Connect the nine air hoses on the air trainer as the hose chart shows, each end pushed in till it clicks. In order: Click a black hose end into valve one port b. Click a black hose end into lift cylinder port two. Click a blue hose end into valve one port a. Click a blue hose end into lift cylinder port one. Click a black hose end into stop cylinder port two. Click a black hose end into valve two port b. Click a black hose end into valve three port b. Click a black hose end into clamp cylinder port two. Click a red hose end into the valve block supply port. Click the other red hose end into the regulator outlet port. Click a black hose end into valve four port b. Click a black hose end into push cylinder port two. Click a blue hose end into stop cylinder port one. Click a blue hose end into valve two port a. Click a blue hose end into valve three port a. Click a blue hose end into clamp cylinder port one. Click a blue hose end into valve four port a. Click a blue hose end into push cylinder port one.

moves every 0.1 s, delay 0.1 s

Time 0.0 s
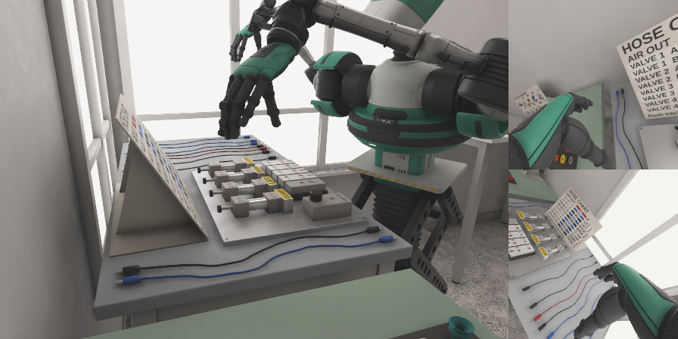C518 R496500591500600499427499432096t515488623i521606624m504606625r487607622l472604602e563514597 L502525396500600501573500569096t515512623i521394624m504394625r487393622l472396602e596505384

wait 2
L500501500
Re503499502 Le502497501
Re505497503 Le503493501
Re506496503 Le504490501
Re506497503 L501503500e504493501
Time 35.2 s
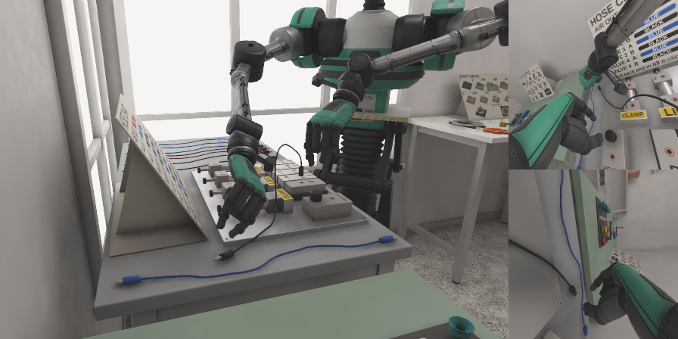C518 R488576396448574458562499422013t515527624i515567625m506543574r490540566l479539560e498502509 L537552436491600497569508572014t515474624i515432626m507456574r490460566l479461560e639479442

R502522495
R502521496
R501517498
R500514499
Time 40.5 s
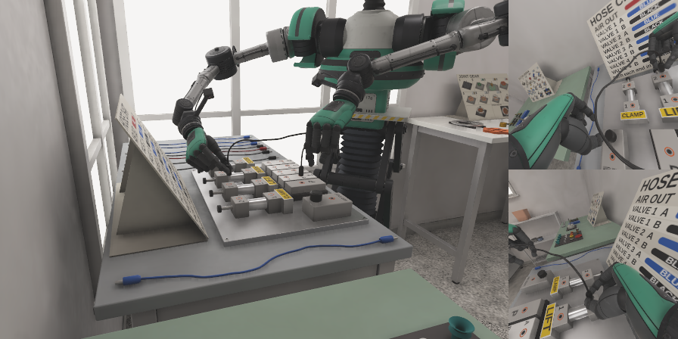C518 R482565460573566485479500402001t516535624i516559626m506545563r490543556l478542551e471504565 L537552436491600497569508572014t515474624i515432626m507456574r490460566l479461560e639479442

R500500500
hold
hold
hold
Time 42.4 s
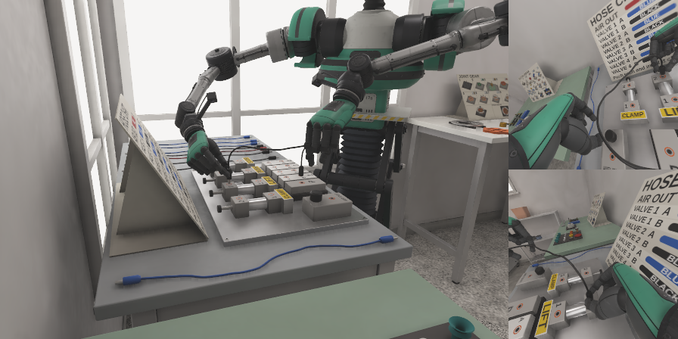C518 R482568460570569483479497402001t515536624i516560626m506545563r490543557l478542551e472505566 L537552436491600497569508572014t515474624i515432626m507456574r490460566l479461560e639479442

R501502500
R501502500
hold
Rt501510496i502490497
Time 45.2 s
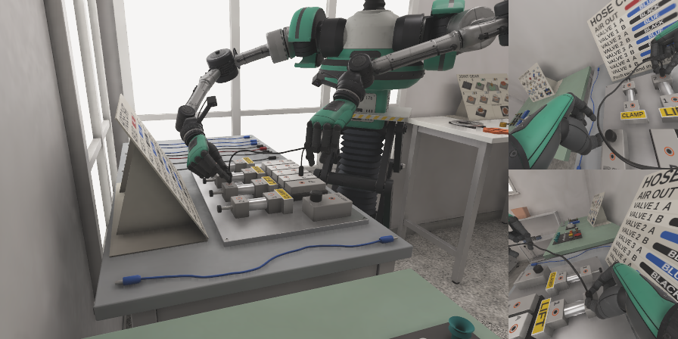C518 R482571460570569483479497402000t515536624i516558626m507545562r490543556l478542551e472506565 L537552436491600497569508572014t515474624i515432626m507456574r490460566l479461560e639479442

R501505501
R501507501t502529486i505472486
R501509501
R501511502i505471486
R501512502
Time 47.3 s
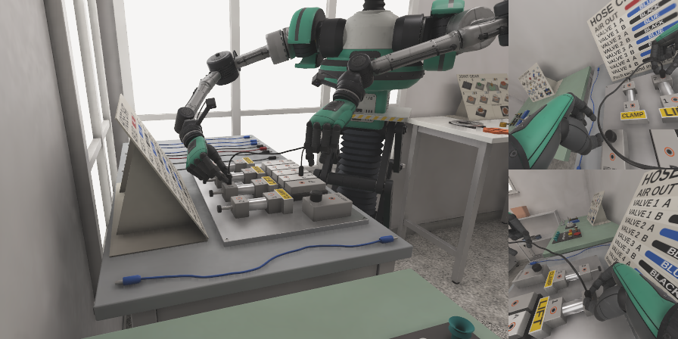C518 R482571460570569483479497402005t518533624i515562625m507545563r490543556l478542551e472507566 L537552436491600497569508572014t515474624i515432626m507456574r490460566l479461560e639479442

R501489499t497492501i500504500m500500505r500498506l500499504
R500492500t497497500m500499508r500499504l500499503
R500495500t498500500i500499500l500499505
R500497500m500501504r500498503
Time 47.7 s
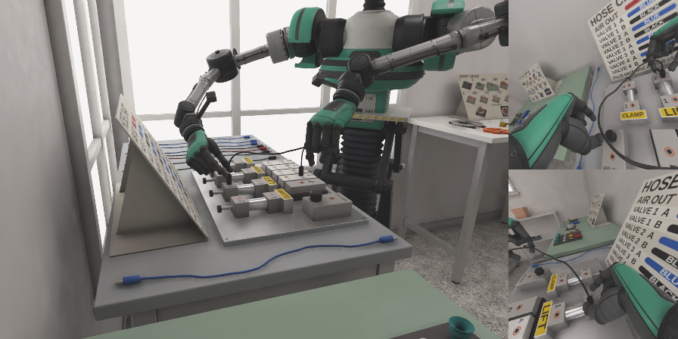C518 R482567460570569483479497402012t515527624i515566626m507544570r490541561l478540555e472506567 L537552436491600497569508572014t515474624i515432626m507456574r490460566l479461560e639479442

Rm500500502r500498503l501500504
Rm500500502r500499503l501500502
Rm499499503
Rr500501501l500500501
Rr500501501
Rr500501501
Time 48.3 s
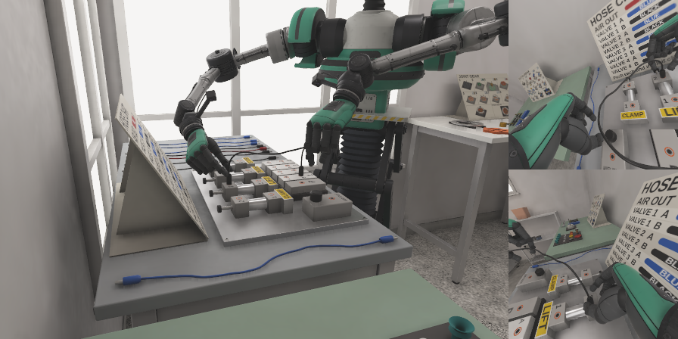C518 R482567460570569483479497402011t515528624i515565626m506543574r490540565l479539560e472506567 L537552436491600497569508572014t515474624i515432626m507456574r490460566l479461560e639479442

hold
hold
R500501500t500498500i500502500
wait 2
R500499500
R496494501
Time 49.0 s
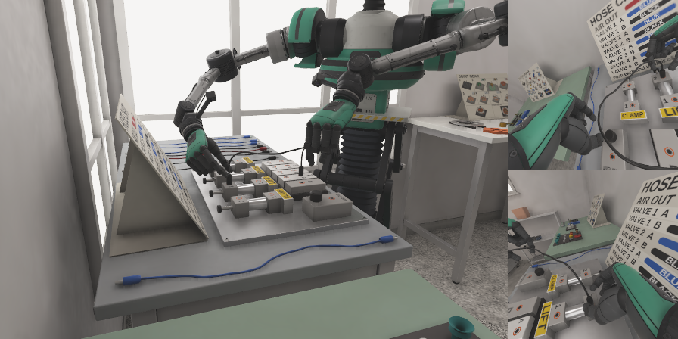C518 R482567460570569483479497402014t515526624i515567626m506543575r490540566l479539560e472506567 L537552436491600497569508572014t515474624i515432626m507456574r490460566l479461560e639479442

R492487502
R487477504
R488468505500500501500
R499459503504498507500
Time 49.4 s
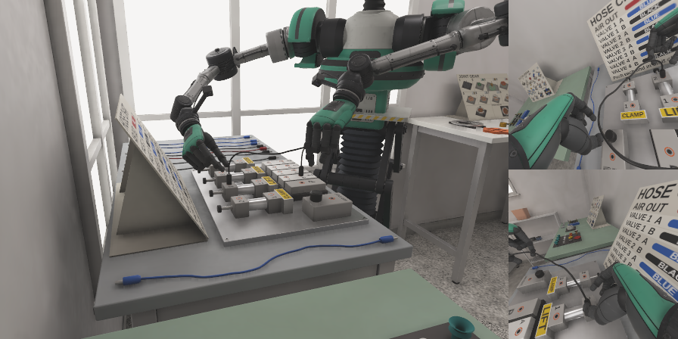C518 R478560461570569483479497402014t515526624i515567626m506544575r490540566l479539560e471502569 L537552436491600497569508572014t515474624i515432626m507456574r490460566l479461560e639479442

R514456500510496513500
R530461495514497518500
R541472489516500521500
R547482482517506520500
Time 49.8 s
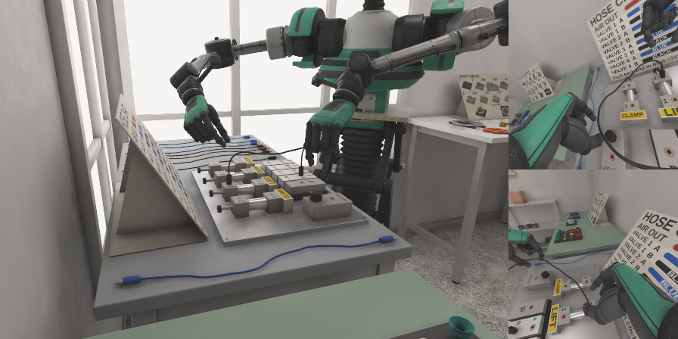C518 R485545461556583496482508402014t515526624i515567626m506543575r490540566l479539560e469493568 L537552436491600497569508572014t515474624i515432626m507456574r490460566l479461560e639479442

R547490478516513516500e500491458
R540498476514520509500e502493457
R530503476511524503500
R519507478510526497500
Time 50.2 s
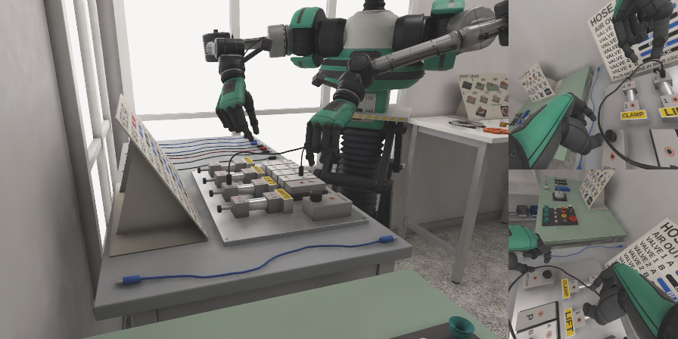C518 R503542453541591506460524411014t515526624i515567626m506544575r490540566l479539560e470490551 L537552436491600497569508572014t515474624i515432626m507456574r490460566l479461560e639479442

R510508481508526492500
R503509486507524489500
R499508490505521489500
R498505495504516491500
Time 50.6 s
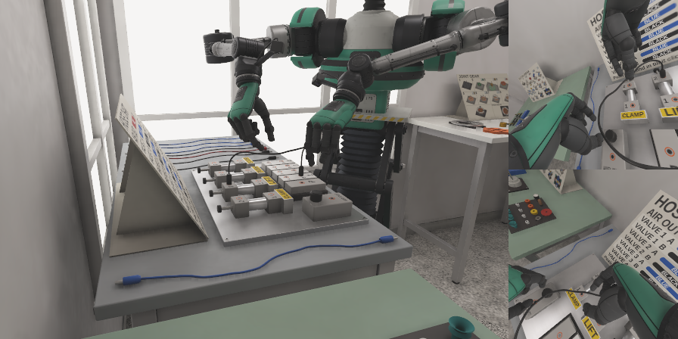C518 R507545445552585501436539434014t515526624i515567626m506544575r490540566l479539560e472493543 L537552436491600497569508572014t515474624i515432626m507456574r490460566l479461560e639479442

R498502498502511494500
R499500499501505497500
R500500500
hold
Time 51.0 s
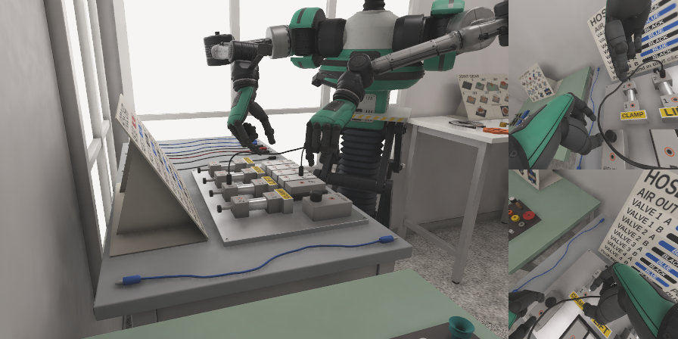C518 R506546444558581496431546444014t515526624i515567626m506544575r490540566l479539560e473493542 L537552436491600497569508572014t515474624i515432626m507456574r490460566l479461560e639479442

hold
B500501499
B504507493
B511517481
B519529467
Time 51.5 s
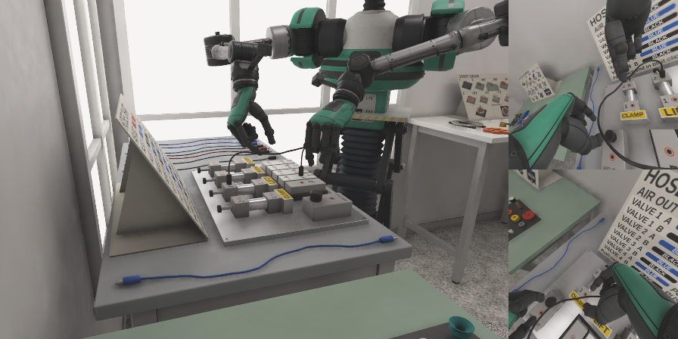C518 R506546444558581495431546445014t515526624i515567626m506544575r490540566l479539560e475493542 L536551436492600496570508571014t515474624i515432626m507456574r490460566l479461560e638479438

B525540455
B531548447
B534551443
B534551442
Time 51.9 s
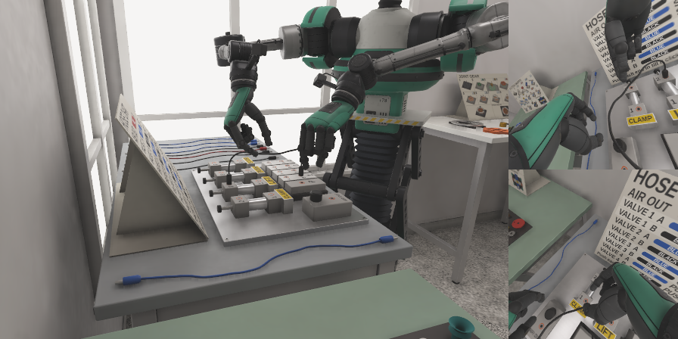C518 R504546438557581487424546454014t515526624i515567626m506544575r490540566l479539560e486493540 L533552426491600498579508561014t515474624i515432626m507456574r490460566l479461560e633479413

B531548445
B527541452
B521532464
B513520477
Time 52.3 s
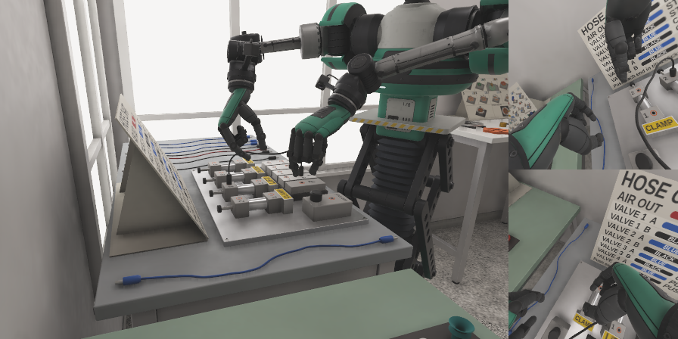C518 R499547432554581479418546466014t515526624i515567626m506544575r490540566l479539560e497493537 L527552416491600500587508549014t515474624i515432626m507456574r490460566l479461560e625479391

hold
B501502498
B500502499
B501502498
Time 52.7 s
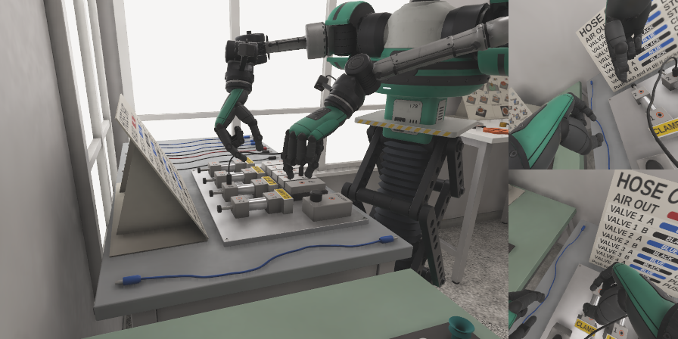C518 R498546432554581477417546469014t515526624i515567626m506544575r490540566l479539560e498493536 L525552415491600500588508546014t515474624i515432626m507456574r490460566l479461560e624479388

B502503497
B502504497
B502505495
B503504494
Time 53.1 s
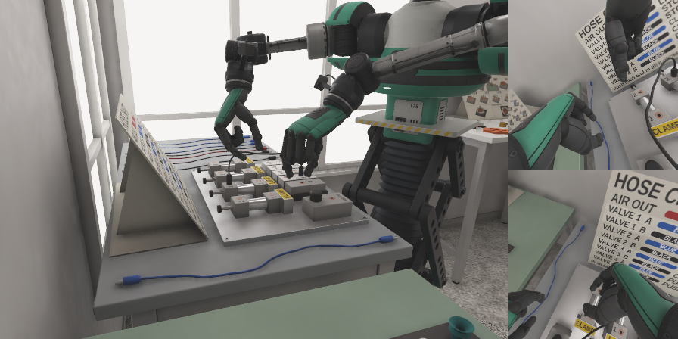C518 R498547431554581477417546469014t515526624i515567626m506544575r490540566l479539560e499493536 L525552414491600500589508545014t515474624i515432626m507456574r490460566l479461560e623479387

B504505493
B504506493
B504508492
B505508492
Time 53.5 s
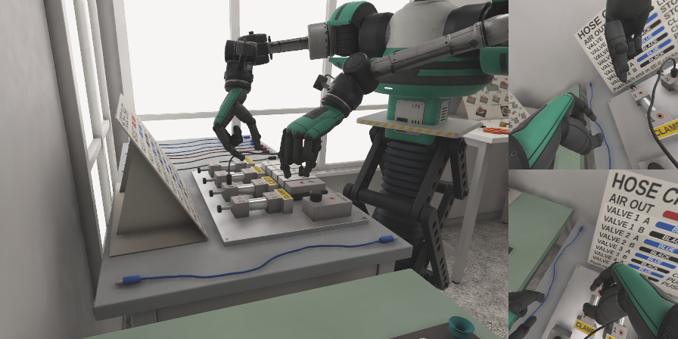C518 R497546432553581476416546471014t515526624i515567626m506544575r490540566l479539560e500493535 L523552414491600500590508544014t515474624i515432626m507456574r490460566l479461560e621479383

B505508491
B505508491
B505509490
B506510490
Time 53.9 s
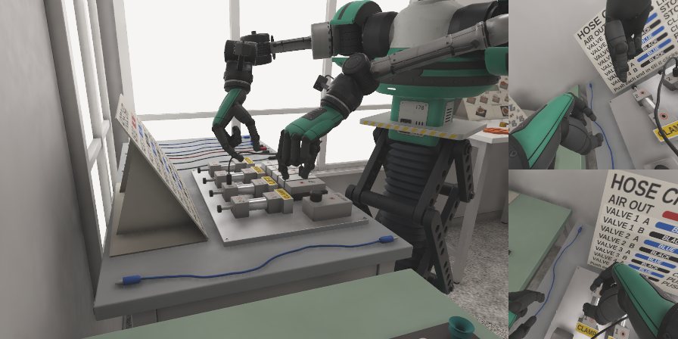C518 R497546430553581474416546473014t515526624i515567626m506544575r490540566l479539560e502493534 L522552412491600500591508541014t515474624i515432626m507456574r490460566l479461560e619479379

B506510489
B506510489
B506509489
B506509490
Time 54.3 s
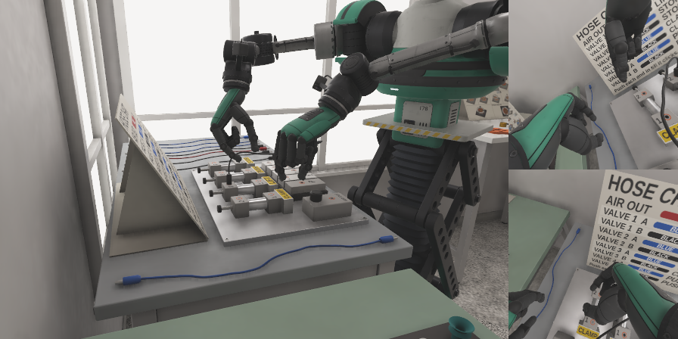C518 R496546429552581473415546476014t515526624i515567626m506544575r490540566l479539560e505493533 L521552410491600500592508538014t515474624i515432626m507456574r490460566l479461560e616479374

B505509490
B505510489
B505510489
B506509490
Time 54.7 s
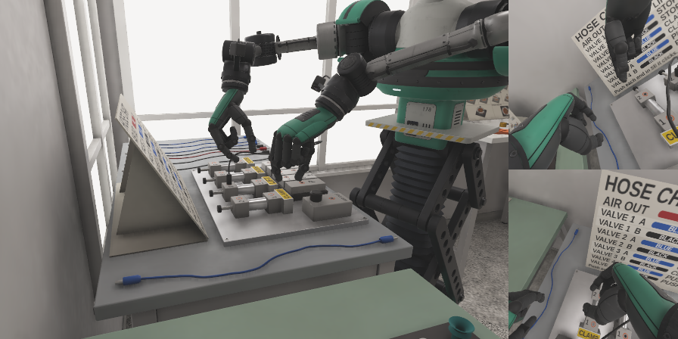C518 R495546429551581471414546479014t515526624i515567626m506544575r490540566l479539560e507493532 L519552409491600501593508535014t515474624i515432626m507456574r490460566l479461560e614479370

B505508491
B505508492
B504508492
B504507492
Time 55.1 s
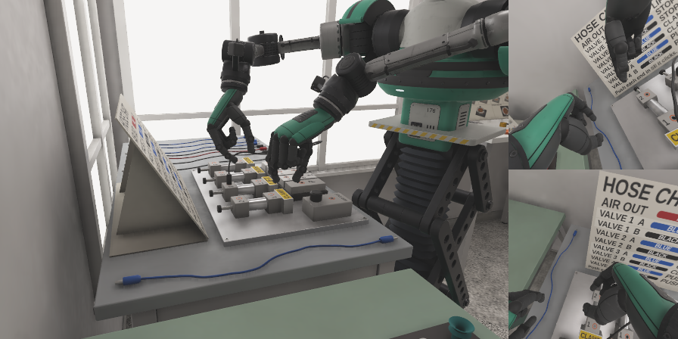C518 R494547428550581470414546481014t515526624i515567626m506544575r490540566l479539560e509493531 L518552407491600501594508533014t515474624i515432626m507456574r490460566l479461560e611479366

B504506493
B504505494
B503505494
B502504495
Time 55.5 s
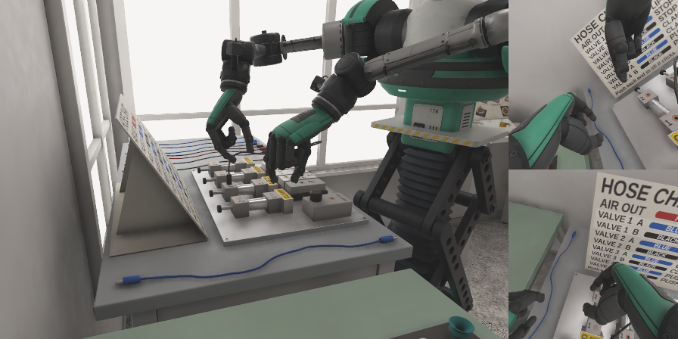C518 R493546427549581469413546483014t515526624i515567626m506544575r490540566l479539560e510493530 L517552406491600501595508531014t515474624i515432626m507456574r490460566l479461560e609479364

B502504496
hold
B501502498
hold
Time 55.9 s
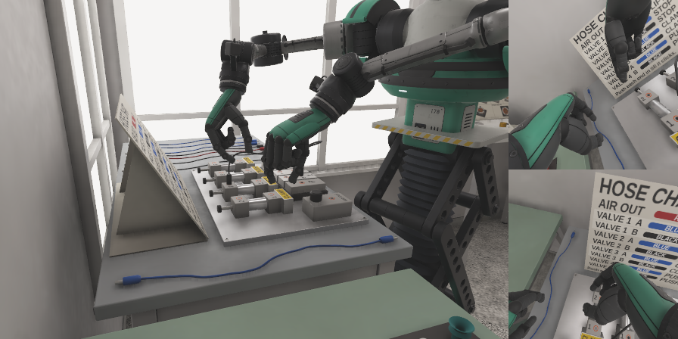C518 R493546427549581469413546483014t515526624i515567626m506544575r490540566l479539560e510493530 L516552405491600501595508530014t515474624i515432626m507456574r490460566l479461560e609479362

hold
hold
hold
hold
hold
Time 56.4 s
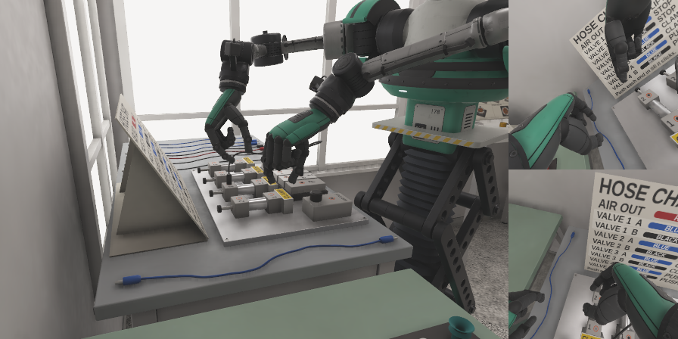C518 R493546427549581468413546484014t515526624i515567626m506544575r490540566l479539560e510493530 L516552406491600501595508530014t515474624i515432626m507456574r490460566l479461560e608479362

hold
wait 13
R499499503497502498500 L500500499504500497500
R498499509494505495500 L501501499508500493500
R496498522491509493500 L503503498513499488500
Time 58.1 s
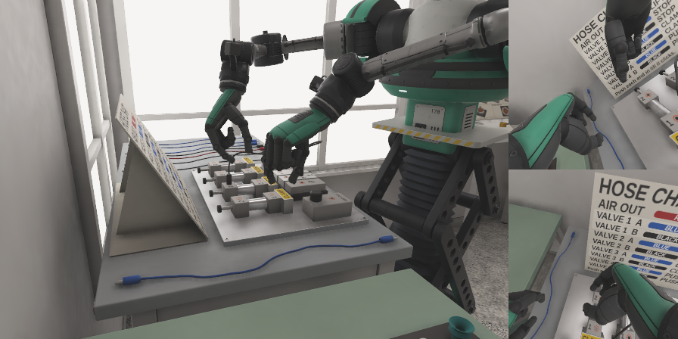C518 R493546428550579465413547484014t515526624i515567626m506544575r490540566l479539560e511494533 L516552405494600505595504530014t515474624i515432626m507456574r490460566l479461560e609479362

R494496534489511493500 L506505499515498484500
R494495546488512495500 L510506500514497481500
R496496553488511498500 L516507501511497480500
R500497556489509502500 L521508502507496479500
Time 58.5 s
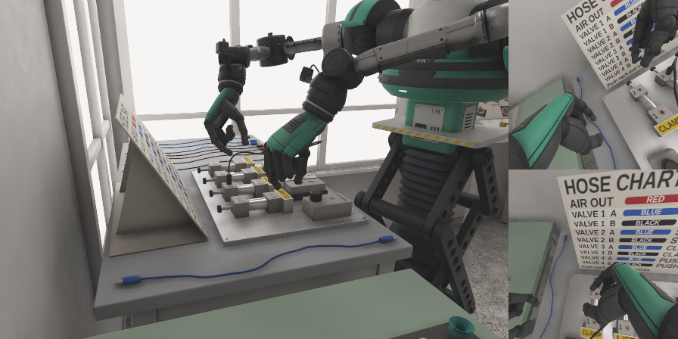C518 R490544442549569446415552490014t515526624i515567626m506544575r490540566l479539560e520493554 L520554406517596524592476531014t515474624i515432626m507456574r490460566l479461560e608479363

R503498555491508505500 L525509502502495478500
R505499554492506508500 L528510503497493478500
R507501553493504511500 L530510503493491479500
R509502551494502513500 L531510504488489479500
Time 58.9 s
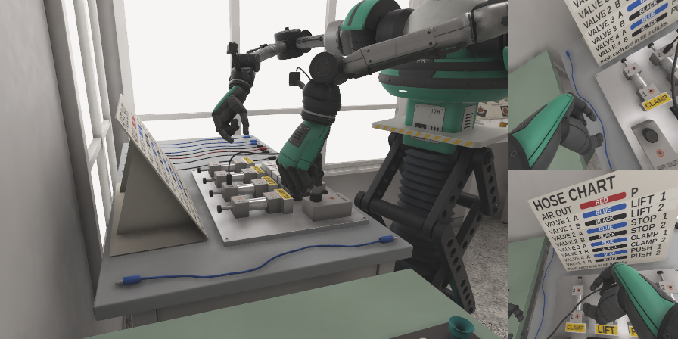C518 R491544465536565433410543493014t515526624i515567626m506544575r490540566l479539560e537484575 L532558407542586528577449538014t515474624i515432626m507456574r490460566l479461560e603479366

R511504548494501515500e548478528 L533510503485487480500
R512505543495500516500 L532510503483485481500
R512505538495498516500 L530510503481484483500e478495520
R512505533496497516500 L528509502480484485500
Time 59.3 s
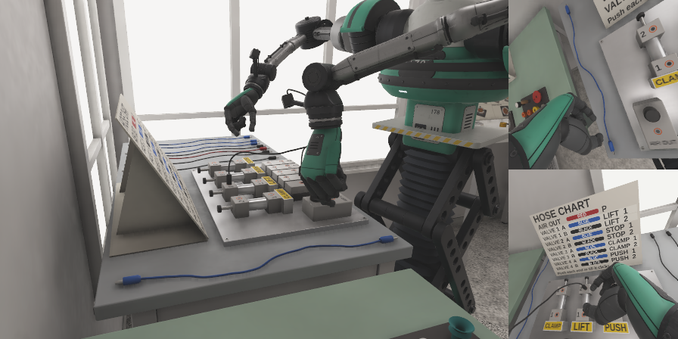C518 R495545484520565427403521492014t515526624i515567626m506544575r490540566l479539560e556475584 L546562408560577522552441563014t515474624i515432626m507456574r490460566l479461560e596477372

R512506529497497516500 L526508501480483486500
R513506523497496516500 L524509502480482487500
R513506520497496516500 L523509502479481489500
R512506518497495516500 L522509501479481490500
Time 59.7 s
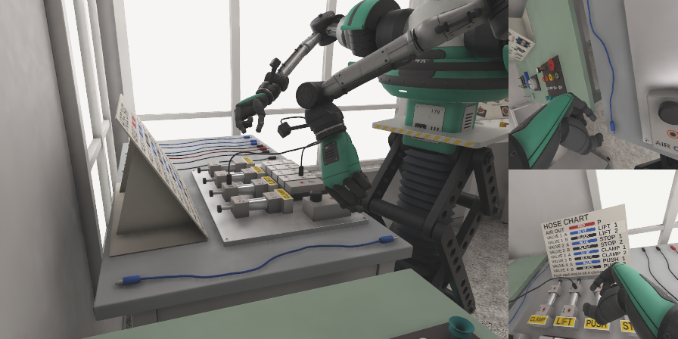C518 R499547495508565425401497486014t515526624i515567626m506544575r490540566l479539560e570476588 L557565409570569518522455587014t515474624i515432626m507456574r490460566l479461560e589479379

R512506515497495515500 L520509501480481490500
R512507513497495515500 L518509501481480491500
R510506510497494515500 L516510501481480493500
R509506508497494515500 L514511500482481494500
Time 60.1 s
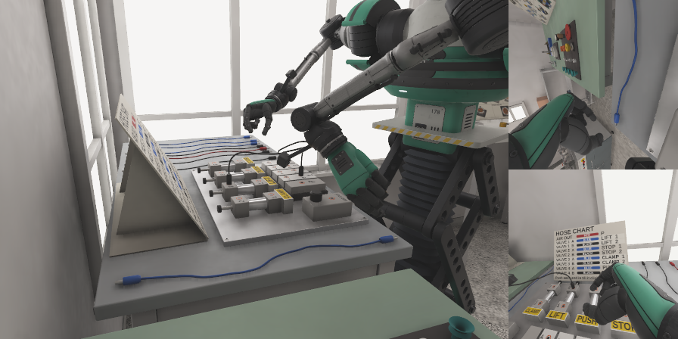C518 R504550501499563422405474480014t515526624i515567626m506544575r490540566l479539560e576478589 L565569410573565519491481598014t515474624i515432626m507456574r490460566l479461560e584485385

R508505505498494514500 L511512500484483495500
R505503503498495511500e503509501 L507511500490489496500
R503501501499496508500e500507500 L504510500
R501501501499498505500 L502506499
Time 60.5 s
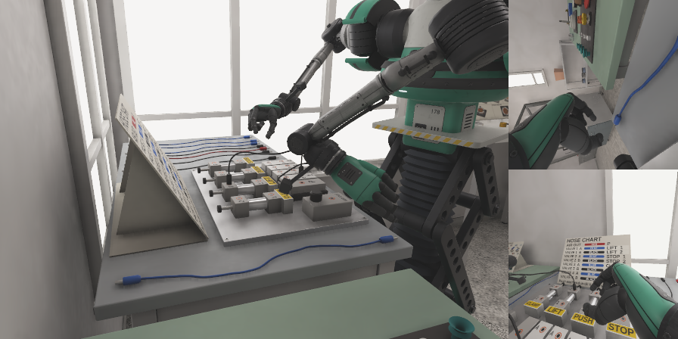C518 R506551503494560420414457474014t515526624i515567626m506544575r490540566l479539560e577481589 L569574410574564522471501596014t515474624i515432626m507456574r490460566l479461560e582491388

L501503500
L500501500
hold
hold
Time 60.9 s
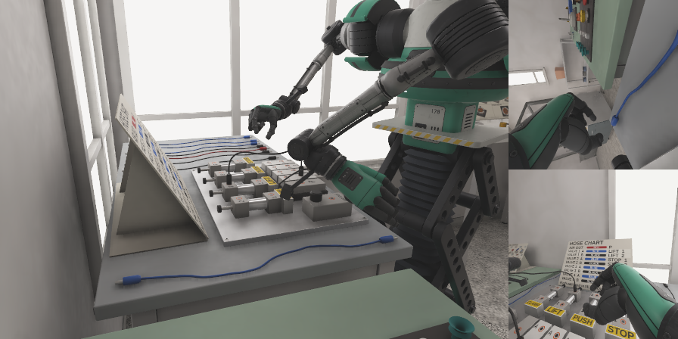C518 R507552504493559420415454473014t515526624i515567626m506544575r490540566l479539560e577482589 L570575410574564522471501596014t515474624i515432626m507456574r490460566l479461560e583491388

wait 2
L500505499
L500510499
L499516499
L499519499
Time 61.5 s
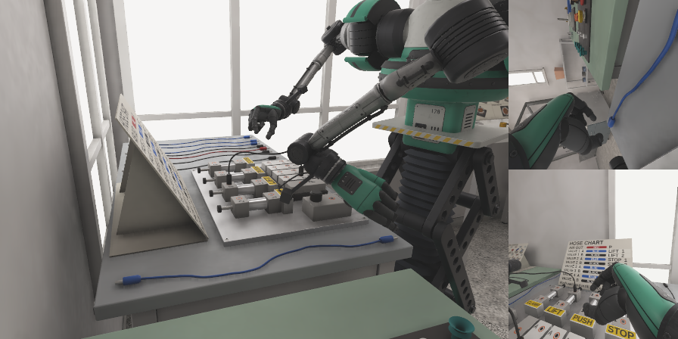C518 R507552504493559420415454473014t515526624i515567626m506544575r490540566l479539560e576482589 L569579410574564522471501596014t515474624i515432626m507456574r490460566l479461560e582494389

L499519498
L500517499e503517502
L500513500e503515501
L501510500
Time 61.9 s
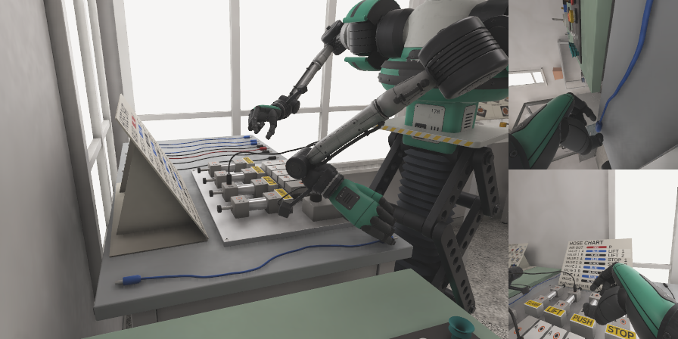C518 R506552504493559420415454474014t515526624i515567626m506544575r490540566l479539560e576482589 L569586409574564522471501596014t515474624i515432626m507456574r490460566l479461560e583500391

L500505500
hold
L501504500500500501500
Lt503501500
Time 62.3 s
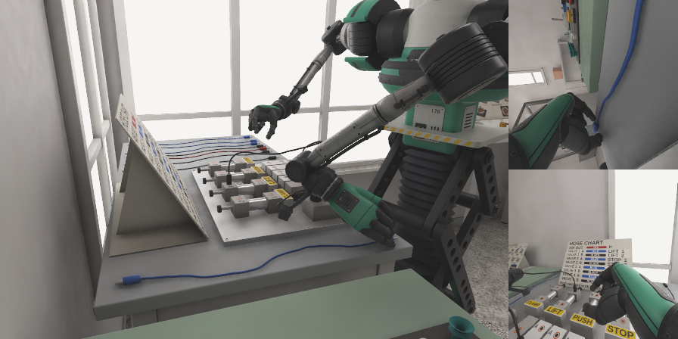C518 R507552504493559420415454474014t515526624i515567626m506544575r490540566l479539560e576482589 L569586409574564522471501596014t513473624i515432625m507456574r490460566l479461560e583501392

Li501501500
Lt503498500i501503500
L501505500t502496500i501505500
L500506500
Lt502495500i501506500
L501506500t502496500i501507499
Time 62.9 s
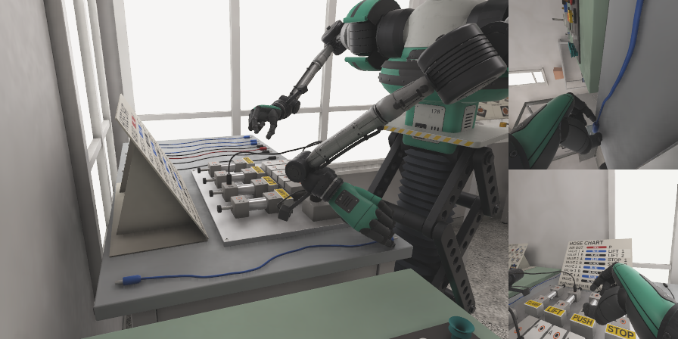C518 R507552504493559420415454474014t515526624i515567626m506544575r490540566l479539560e576482589 L569586409574564521471502596011t513471624i514433626m507456574r490460566l479461560e582501392

Lt502496500i501508499
Lt502495500i501509499
hold
Lt502495500i502509499
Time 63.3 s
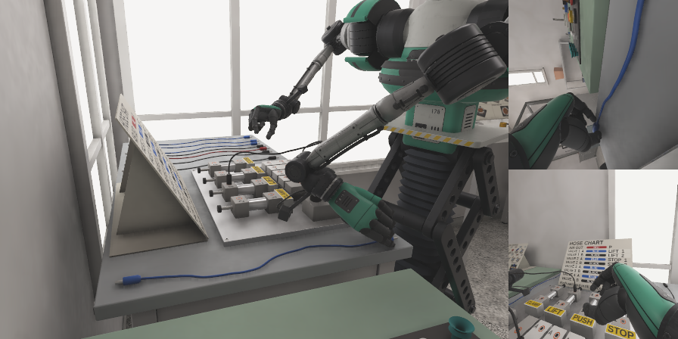C518 R507552504493559420415454474014t515526624i515567626m506544575r490540566l479539560e576482589 L569586409574564521471502596007t513467624i515434627m507456574r490460566l479461560e582501392

Lt502495500i502511499
Lt502495500
Lt502495500i502512499
Lt501495500i502514498
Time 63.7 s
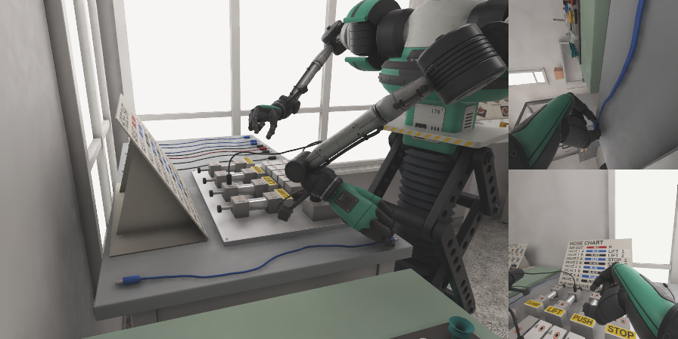C518 R507552504493559420415454474014t515526624i515567626m506544575r490540566l479539560e576482589 L569586409574564521471503596002t514463625i515436628m507456574r490460566l479461560e582501392

L503506502t501497499i502512497
L508502503t502492497i503517495m500500498r500500498l500500499
L515496505t503485494i504523492m500500497r500500497l500500497
L524484506503500502500t504479492i504521492m500500497
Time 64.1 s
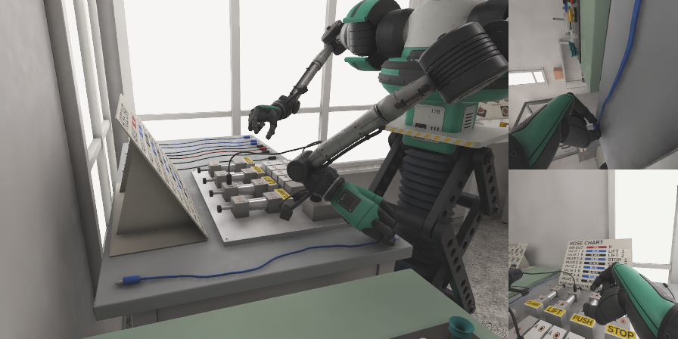C518 R506552504493559420415454474014t515526624i515567626m506544575r490540566l479539560e576482589 L572586410574564521471502596002t514467626i516444627m507456573r490460565l479461558e583500390

L527471505504501503500t503480493i502513494m500500497r500500497l501500497
L518458504508504508500t503477492i502513494m500500497r500500497l501499497
L503451505513508513500i502516493m500500497
L483454509515512517500t504479492m500500497r500500497l500500498
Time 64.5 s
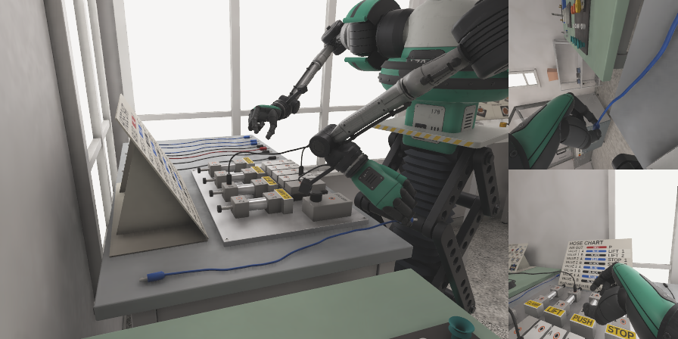C518 R507552504493559420415454474014t515526624i515567626m506544575r490540566l479539560e577482589 L578571412567570524478488597000t513464625i516441627m507456569r491460561l479460555e591486377

L469463514516515519500t503480493i503520492m500500497l500500498
L463471520516517520500t504481493m500500497r500500497l500500498
L463477523515519520500
L466482525514519520500m500500497r499499498l500499499
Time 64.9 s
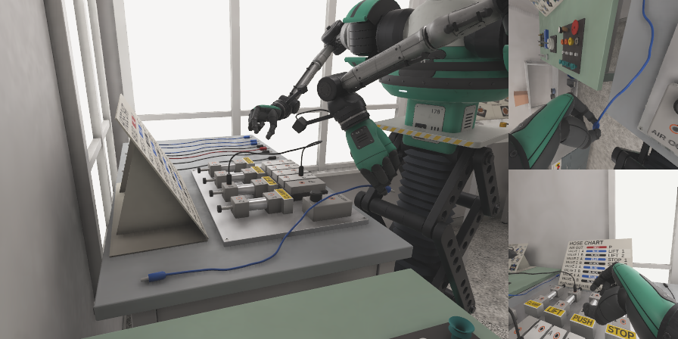C518 R506552504493559420415454474014t515526624i515567626m506544575r490540566l479539560e576482589 L564558419551582527508465593000t514464624i515441627m507456566r491460558l479460552e594476373

L468485526514519520500
L470488528514520519500
L471490528514521519500t503481493m500499499r500499499l500499499
L473492529514521519500
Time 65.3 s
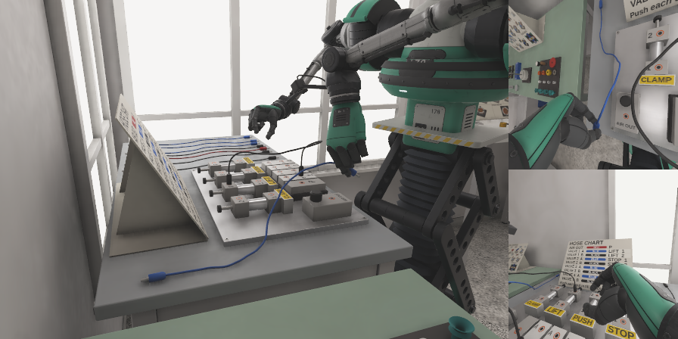C518 R507552504493559420415454473014t515526624i515567626m506544575r490540566l479539560e576482589 L550553431536588531544455577001t514464624i515441627m507455563r490459557l479459552e596474372

L475494529514521519500
L477496530514521519500r500498499e505507494
L478498530514521519500e505509494
L480499530514521519500
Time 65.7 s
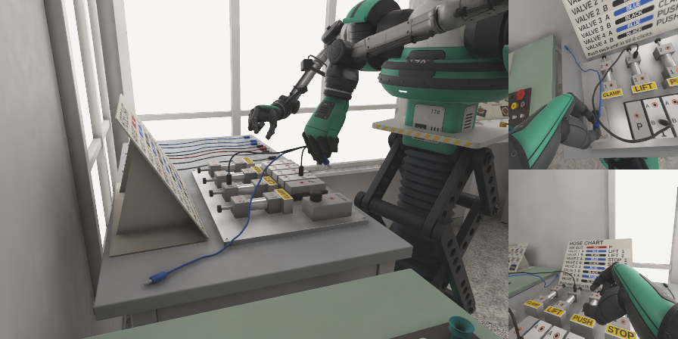C518 R507552504493559420415454473014t515526624i515567626m506544575r490540566l479539560e577482589 L539551444523589539576459550001t514464624i515441627m507455563r490457556l478458551e597477371

L481500530514522518500i504522491
L483504530514522518500
L483505529515522518500
L485507529515522517500
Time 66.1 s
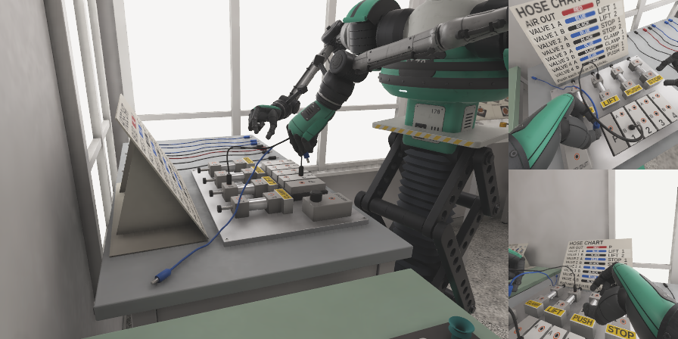C518 R507552504493559420415454474014t515526624i515567626m506544575r490540566l479539560e576482589 L531552457515585550596474515001t514464625i516441626m507455563r490457556l478458551e598485369

L486510529514522517500
L488514529514521516500
L490518528512518514500
L492520522508511509500
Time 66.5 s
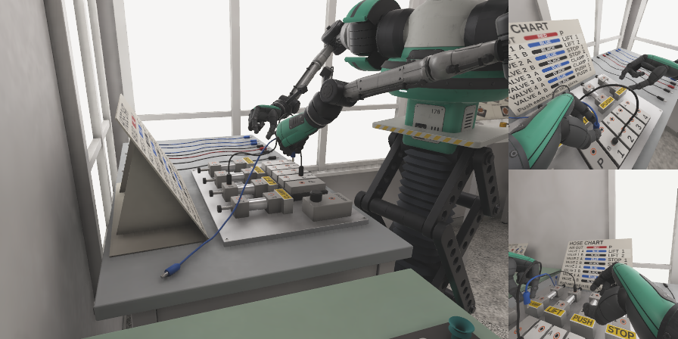C518 R507552504493559420415454473014t515526624i515567626m506544575r490540566l479539560e577482589 L526556469514578561598496483001t514464625i516441626m507455563r490457556l478458551e596494373

L495521516
L498518509
L499513504t502486495i503516494
L500508501t502490497i502512496
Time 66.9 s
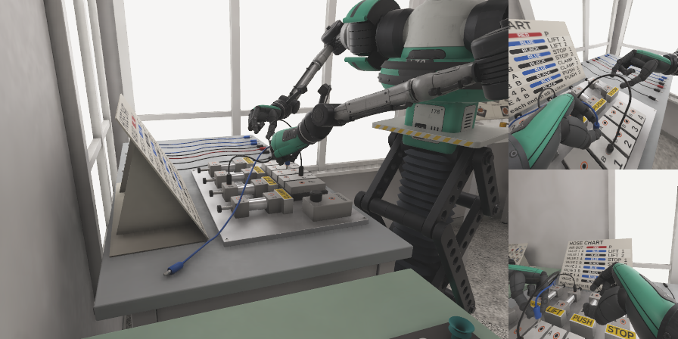C518 R506552504493559420415454474014t515526624i515567626m506544575r490540566l479539560e577482589 L524563474514577563598500479001t514464625i516441626m507455563r490457556l478458551e593499376

L500505499
hold
Lr500500501
hold
